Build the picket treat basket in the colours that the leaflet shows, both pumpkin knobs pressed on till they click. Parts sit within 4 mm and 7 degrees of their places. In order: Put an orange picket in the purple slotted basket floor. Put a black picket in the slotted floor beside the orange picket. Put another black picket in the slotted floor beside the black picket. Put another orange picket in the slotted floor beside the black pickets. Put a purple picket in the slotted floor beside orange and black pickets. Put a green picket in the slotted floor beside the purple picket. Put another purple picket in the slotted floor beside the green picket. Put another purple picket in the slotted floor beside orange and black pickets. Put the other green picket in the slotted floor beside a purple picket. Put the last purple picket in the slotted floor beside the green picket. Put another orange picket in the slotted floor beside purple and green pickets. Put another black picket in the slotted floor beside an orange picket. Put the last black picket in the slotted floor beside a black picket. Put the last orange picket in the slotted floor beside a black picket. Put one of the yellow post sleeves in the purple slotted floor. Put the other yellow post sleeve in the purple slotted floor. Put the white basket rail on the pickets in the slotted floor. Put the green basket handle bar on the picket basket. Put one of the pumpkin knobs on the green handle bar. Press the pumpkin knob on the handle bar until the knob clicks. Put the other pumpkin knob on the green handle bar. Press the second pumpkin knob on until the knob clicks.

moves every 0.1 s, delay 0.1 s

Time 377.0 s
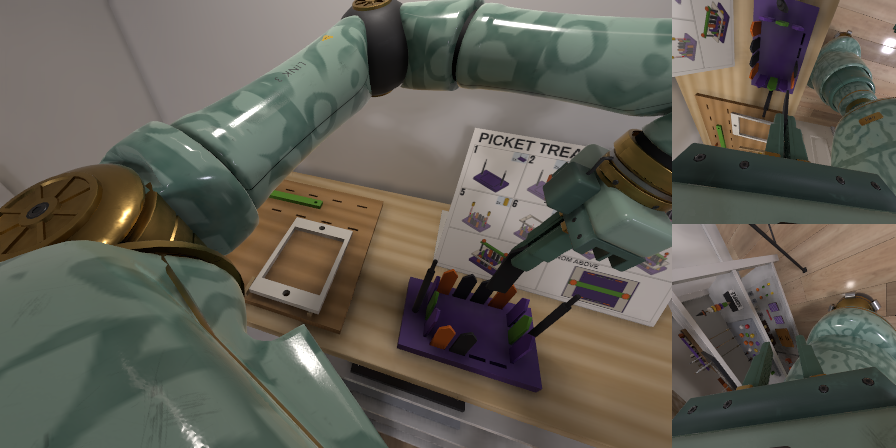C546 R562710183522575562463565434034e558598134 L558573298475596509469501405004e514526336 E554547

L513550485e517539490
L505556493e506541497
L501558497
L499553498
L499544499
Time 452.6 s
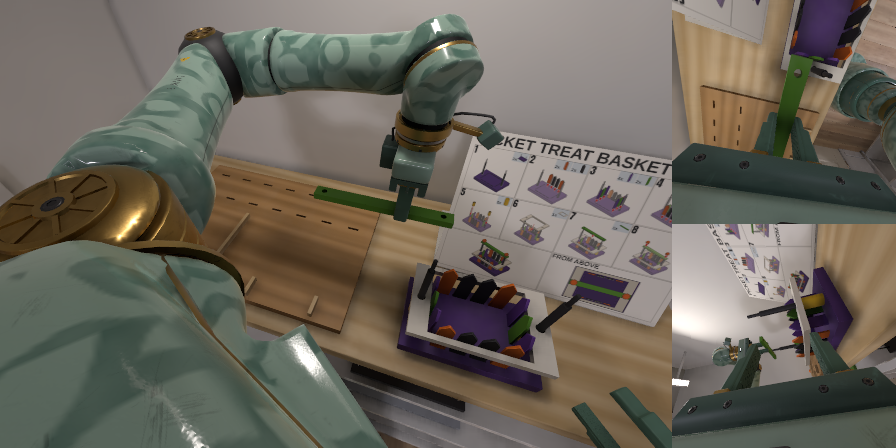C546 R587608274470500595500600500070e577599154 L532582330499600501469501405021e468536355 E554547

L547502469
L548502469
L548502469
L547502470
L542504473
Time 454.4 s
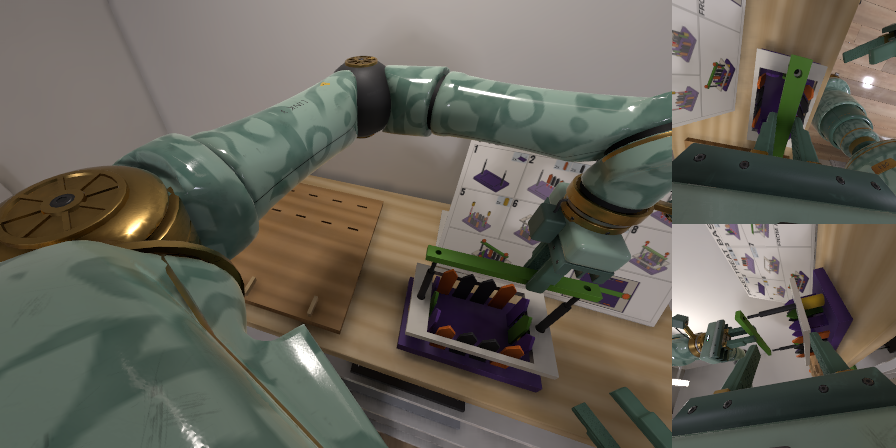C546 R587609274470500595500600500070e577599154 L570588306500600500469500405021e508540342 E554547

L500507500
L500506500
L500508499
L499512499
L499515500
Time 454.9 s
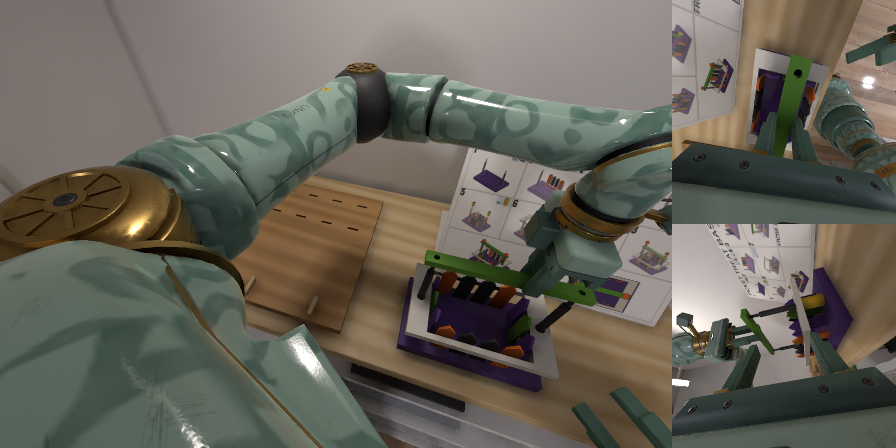C546 R587608274470500595500600500070e577599154 L570592306500600500469500405021e508543342 E554547

L499514500500500499500
L500508500
hold
L500500500
hold
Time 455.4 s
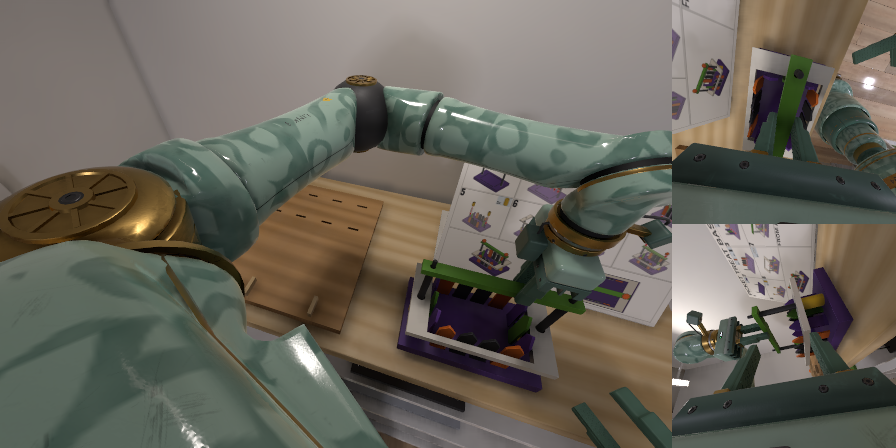C546 R587608274470500595500600500070e577599154 L570597306501600500469501405021e507545342 E554547

L500500500500500500513
hold
hold
hold
L499497499
L499486499
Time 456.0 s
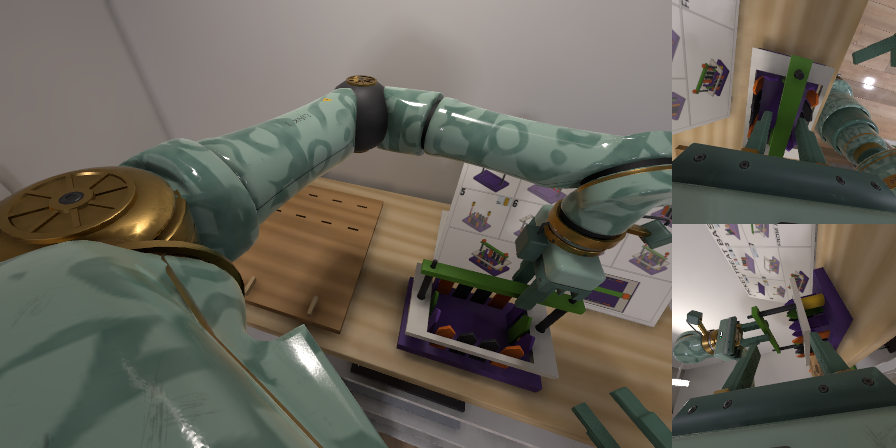C546 R587608274470500595500600500070e577599154 L570597306500600500469500405034e507545342 E554547

L498474501500500500508
L486469505
L472471510500499500500
L459482515500498500500e465495520
L450493518500498501500
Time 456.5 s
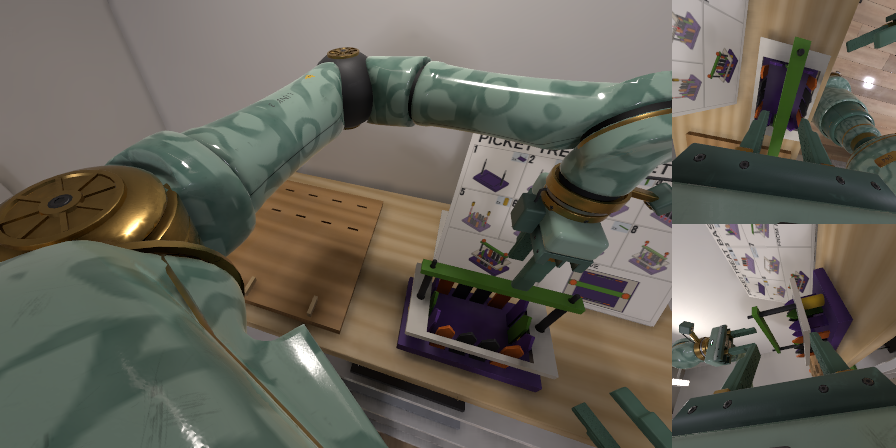C546 R587608274470500595500600500070e577599154 L560584310501600501470501405042e499538347 E554547

L446500519500498501500
L446500519500498501500
L446500518500497501500
L446501519
L446503519499498501500
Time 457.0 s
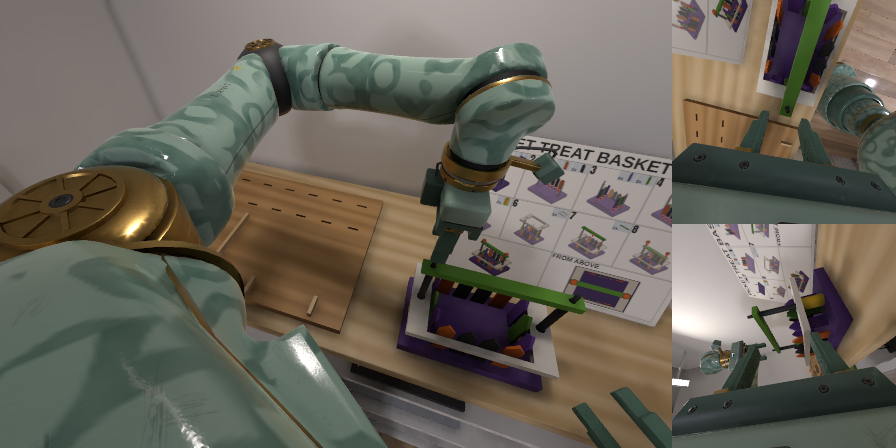C546 R587608273470500595500600500070e577599154 L533584320501600501474501403042e470538355 E554547

L446505519499498501500
L447506520500497501500
L448508522
L450510524500498501500
L451512526500498501500
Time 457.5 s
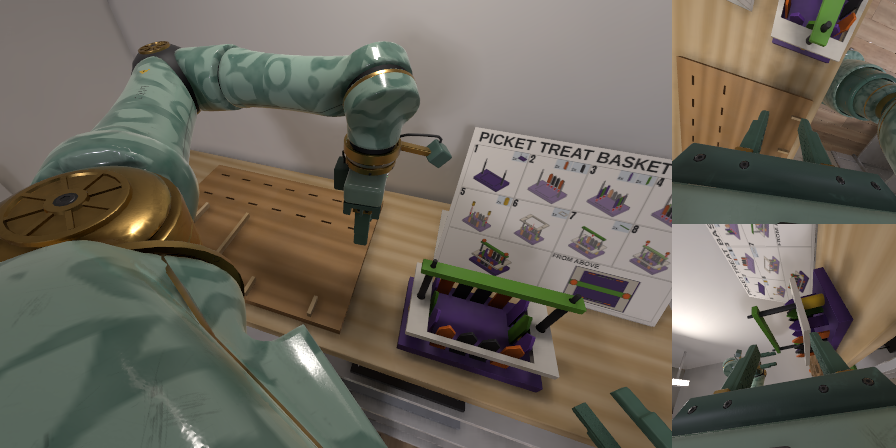C546 R587608273470500595500600500070e577599154 L506587331501600500478500402042e436539351 E554547

L451513525500498501500
L451513523500498501500
L450512520500498500500
L449512517500497500500
L447513513
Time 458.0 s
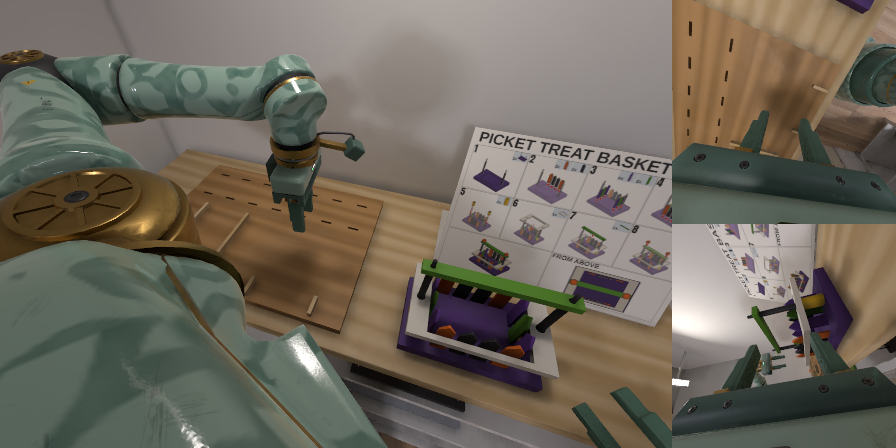C546 R587608273470500595500600500070e577599154 L480594342501600500482500402042e408536333 E554547

L447514510500498501500
L447513510500498501500e468493456
L448513511500497500500e473495457
L449514514e480495462
L449514516500498501500e486494470
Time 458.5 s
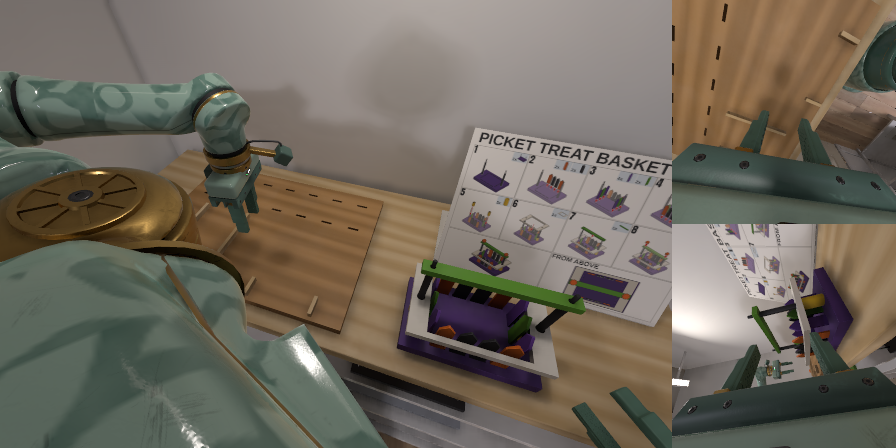C546 R587608274470500595500600500070e577599154 L453602349501600500486500401042e393532311 E554547

L449513517500498501500e490496475
L449513518500498500500e492498479
L449514518500498500500e495500485
L450514519501497501500e496501489
L450513519501497501500e498502493
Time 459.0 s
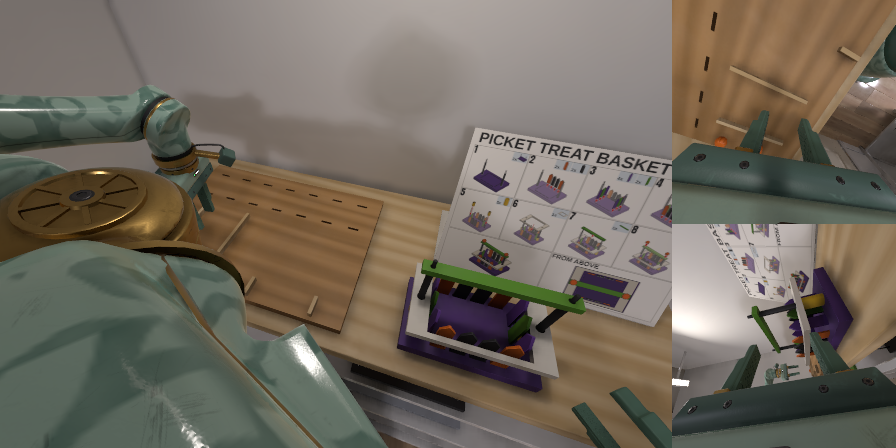C546 R587608274470500595500600500070e577599154 L426610358500600500490500401042e389531300 E554547

L450513518e499504497
L450514518500498500500e500506501
L453515517500498500500e501508506
L463516514e502509508
L474517511501499501500e502510508
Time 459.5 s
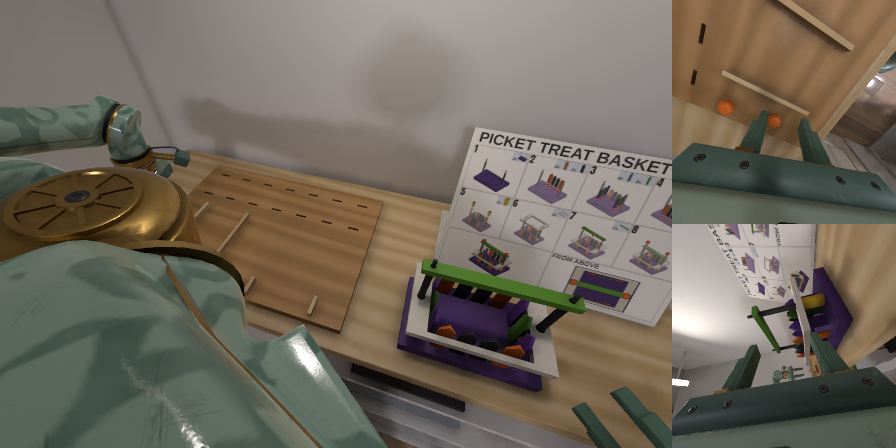C546 R587608273470500595500600500070e577599154 L401617367501600499493499400042e389534301 E554547

L486515507e502509507
L493512503e501507504
L498508501
L500505500500500500500
hold
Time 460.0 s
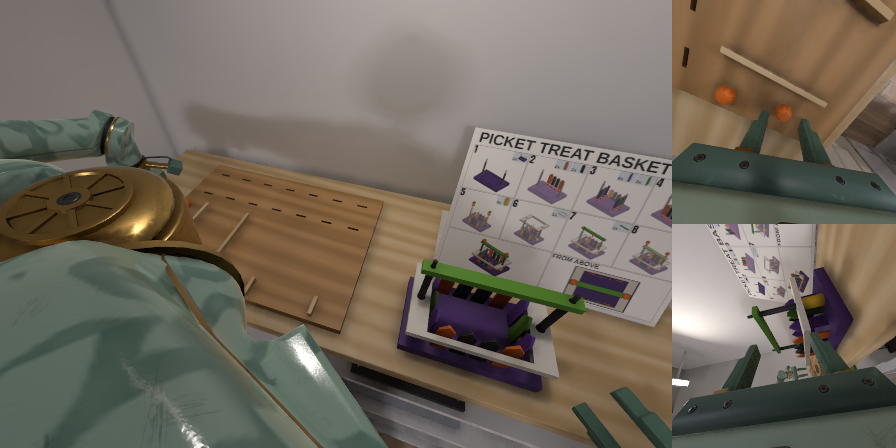C546 R587608274470500595500600500070e577599154 L397624368500600500493500400042e390538303 E554547

hold
hold
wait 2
L500500500500504500500
L500500501500508500500
L500505501500509500500
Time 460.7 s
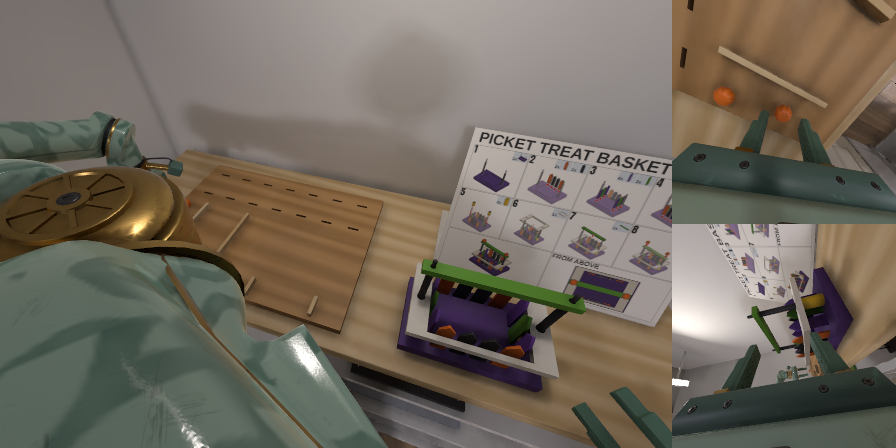C546 R587608274470500595500600500070e577599154 L397624369500600500490500401042e390538304 E554547

L500510501500509500500
L500516500500506500500
L500518500
L500513500
hold
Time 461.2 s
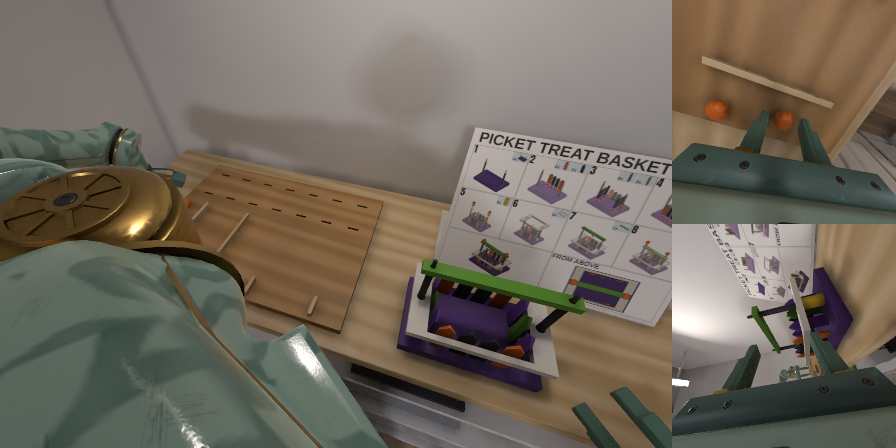C546 R587608274470500595500600500070e577599154 L397631369500600500479500402042e391540306 E554547

hold
L500499499500500500460
L500499500500500500460
L500500500500500500460
hold
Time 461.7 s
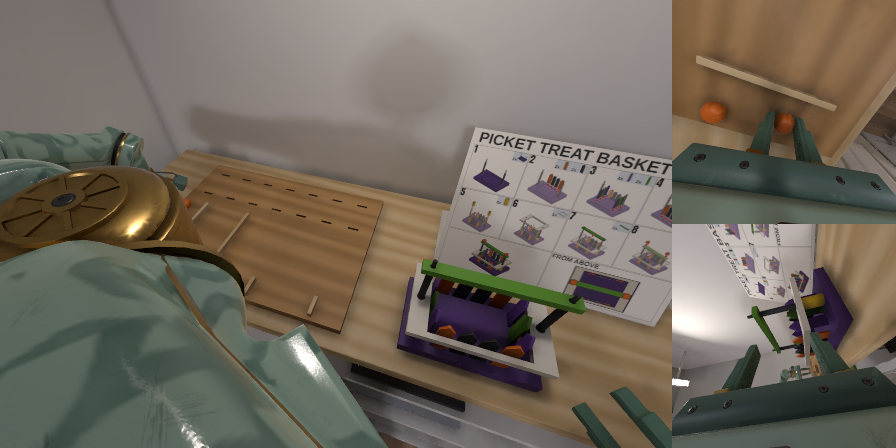C546 R587608274470500595500600500070e577599154 L397631369500600500479500402026e391540306 E554547

L500497500e499502497
L500486500e498496495
L501472499e497487492
L505459497e496480488
L512452495
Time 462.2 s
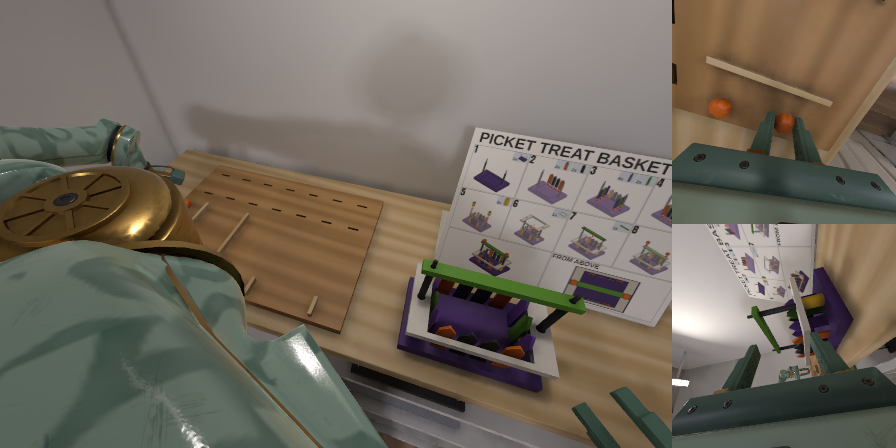C546 R587608274470500595500600500070e577599154 L397623369500600500479500402026e389536303 E554547

L525455491500499500500
L538464487500498500500
L547475483499498500500e500489495
L551483481499498499500e500496498
L553488480500498499500e501499502
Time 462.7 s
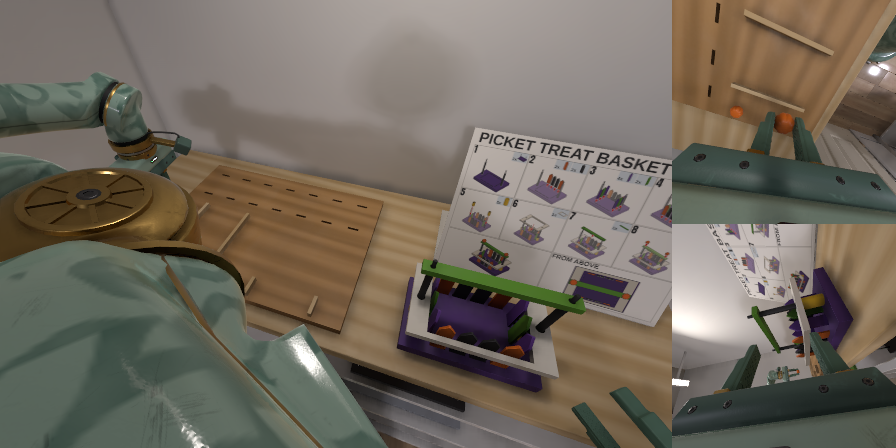C546 R587608274470500595500600500070e577599154 L414604363499600500482500402026e389528299 E554547

L554489480500497499500e503499508
L554488480e504500512
L554488480499498500500e506503519
L554488480499497500500e507505523
L554488481500497499500e511507528
